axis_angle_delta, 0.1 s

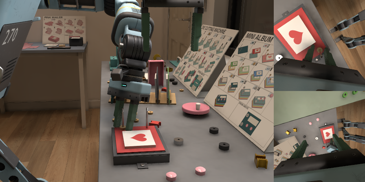R 489 -260 276, 0 0 -100, -100 0 0, 87. L 397 -100 41, -18 -20 -96, -73 68 -1, 33. Base. Camera 374 -842 348, 8 96 -27, 100 -8 0

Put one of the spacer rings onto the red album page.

right position: 0.0 0.0 0.0
left position: -0.1 0.0 -0.1; rotation: 0.83 0.56 0.06 0.1; gripper: 3.4
base: 0.0 0.0 0.0
